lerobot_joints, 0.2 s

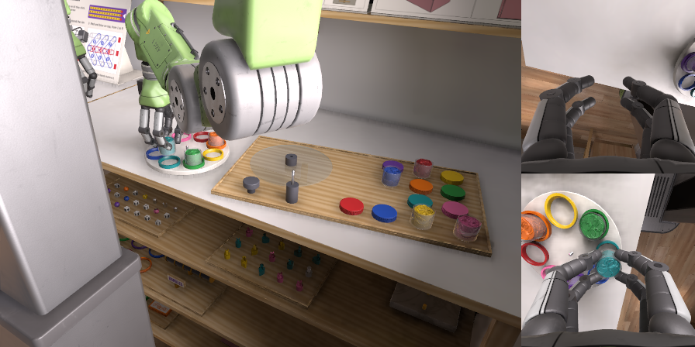R joints -58 7 50 49 130 135 1, 338 211 873, 0 -1 -100, -99 -11 0, 17, tips 19 -16 145, 18 17 146, -18 17 145, -18 -17 146. L joints 50 -27 89 49 57 -145 111, 328 496 934, 0 0 -100, 23 -97 0, 40, tips 18 28 147, 18 -28 147, -18 -28 146, -18 28 147. Torso joints 722. Base. Camera -256 -385 1277, 74 43 -52, 51 -86 1
{"right_j1.pos": -57.8, "right_j2.pos": 6.5, "right_j3.pos": 49.8, "right_j4.pos": 49.3, "right_j5.pos": 129.7, "right_j6.pos": 134.7, "right_j7.pos": 1.2, "right_grip.pos": 13, "right_thumb_x.pos": 18.8, "right_thumb_y.pos": -16.0, "right_thumb_z.pos": 145.4, "right_index_x.pos": 18.4, "right_index_y.pos": 16.9, "right_index_z.pos": 145.5, "right_middle_x.pos": -18.4, "right_middle_y.pos": 17.3, "right_middle_z.pos": 145.4, "right_ring_x.pos": -18.4, "right_ring_y.pos": -17.2, "right_ring_z.pos": 145.5, "left_j1.pos": 50.1, "left_j2.pos": -27.3, "left_j3.pos": 89.1, "left_j4.pos": 49.4, "left_j5.pos": 57.2, "left_j6.pos": -144.6, "left_j7.pos": 110.8, "left_grip.pos": 32, "left_thumb_x.pos": 18.2, "left_thumb_y.pos": 28.4, "left_thumb_z.pos": 146.6, "left_index_x.pos": 18.4, "left_index_y.pos": -27.8, "left_index_z.pos": 146.8, "left_middle_x.pos": -18.4, "left_middle_y.pos": -27.6, "left_middle_z.pos": 146.1, "left_ring_x.pos": -18.4, "left_ring_y.pos": 28.2, "left_ring_z.pos": 147.0, "t1.pos": 721.7, "forward.pos": 0.0, "left.pos": 0.0, "turn_left.pos": 0.0}

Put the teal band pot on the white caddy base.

{"right_j1.pos": -57.6, "right_j2.pos": 6.6, "right_j3.pos": 47.4, "right_j4.pos": 50.6, "right_j5.pos": 132.0, "right_j6.pos": 131.8, "right_j7.pos": 3.2, "right_grip.pos": 2, "right_thumb_x.pos": 18.3, "right_thumb_y.pos": -4.7, "right_thumb_z.pos": 141.1, "right_index_x.pos": 19.4, "right_index_y.pos": 1.9, "right_index_z.pos": 140.1, "right_middle_x.pos": -18.4, "right_middle_y.pos": 1.0, "right_middle_z.pos": 138.6, "right_ring_x.pos": -17.4, "right_ring_y.pos": -1.2, "right_ring_z.pos": 139.5, "left_j1.pos": 50.1, "left_j2.pos": -27.3, "left_j3.pos": 89.1, "left_j4.pos": 49.4, "left_j5.pos": 57.2, "left_j6.pos": -144.6, "left_j7.pos": 110.8, "left_grip.pos": 32, "left_thumb_x.pos": 18.1, "left_thumb_y.pos": 28.5, "left_thumb_z.pos": 146.9, "left_index_x.pos": 18.4, "left_index_y.pos": -27.4, "left_index_z.pos": 146.5, "left_middle_x.pos": -18.4, "left_middle_y.pos": -27.6, "left_middle_z.pos": 146.0, "left_ring_x.pos": -18.4, "left_ring_y.pos": 28.9, "left_ring_z.pos": 147.2, "t1.pos": 721.8, "forward.pos": 0.1, "left.pos": 0.1, "turn_left.pos": 0.0}
